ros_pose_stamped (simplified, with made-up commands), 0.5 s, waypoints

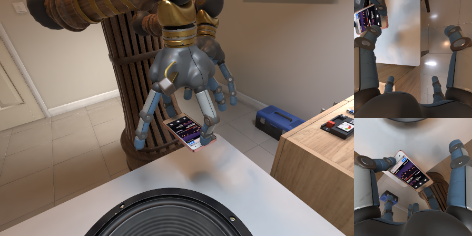R 827 -220 189, 1 0 -100, -100 -5 -1, 114, tips 0 -70 178, 119 0 176, 1 63 178, -116 0 177. L 695 -93 160, 32 -40 -86, -78 -63 1, 195, tips 0 110 179, 110 0 179, 0 -110 179, -110 0 179. Camera 1152 -404 460, -74 37 -56, 50 86 -8
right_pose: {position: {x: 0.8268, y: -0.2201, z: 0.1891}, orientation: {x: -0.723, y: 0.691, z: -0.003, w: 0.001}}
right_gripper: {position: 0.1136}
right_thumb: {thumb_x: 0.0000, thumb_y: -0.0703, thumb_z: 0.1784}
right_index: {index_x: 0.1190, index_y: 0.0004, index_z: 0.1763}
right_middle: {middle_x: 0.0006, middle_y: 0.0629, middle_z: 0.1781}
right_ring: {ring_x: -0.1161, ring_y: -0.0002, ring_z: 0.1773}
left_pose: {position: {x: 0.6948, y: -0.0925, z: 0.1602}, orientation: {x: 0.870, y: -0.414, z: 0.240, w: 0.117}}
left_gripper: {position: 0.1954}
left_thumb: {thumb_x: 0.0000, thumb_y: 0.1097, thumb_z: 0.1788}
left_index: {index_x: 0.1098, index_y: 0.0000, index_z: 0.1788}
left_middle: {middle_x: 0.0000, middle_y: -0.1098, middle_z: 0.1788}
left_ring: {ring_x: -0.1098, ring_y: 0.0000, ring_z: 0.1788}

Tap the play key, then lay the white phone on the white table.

right_pose: {position: {x: 0.8267, y: -0.2193, z: 0.1958}, orientation: {x: -0.723, y: 0.691, z: 0.000, w: -0.001}}
right_gripper: {position: 0.0988}
right_thumb: {thumb_x: 0.0000, thumb_y: -0.0423, thumb_z: 0.1723}
right_index: {index_x: 0.1189, index_y: 0.0004, index_z: 0.1764}
right_middle: {middle_x: 0.0005, middle_y: 0.0200, middle_z: 0.1635}
right_ring: {ring_x: -0.1160, ring_y: -0.0002, ring_z: 0.1774}
left_pose: {position: {x: 0.6973, y: -0.0962, z: 0.1626}, orientation: {x: 0.863, y: -0.421, z: 0.250, w: 0.121}}
